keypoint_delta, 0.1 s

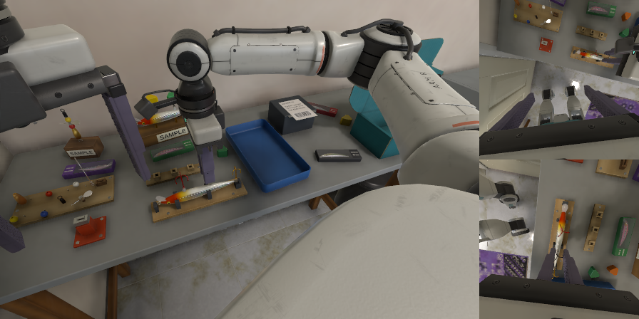R -74 375 359, 1 100 1, -38 -1 93, 20. L -179 211 162, 0 100 0, 72 0 69, 128. Base. Camera 1295, 0 68 73, 100 0 0

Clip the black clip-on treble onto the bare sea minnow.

R501497500494500520509500483 L500500500501499500501499500 B500500500
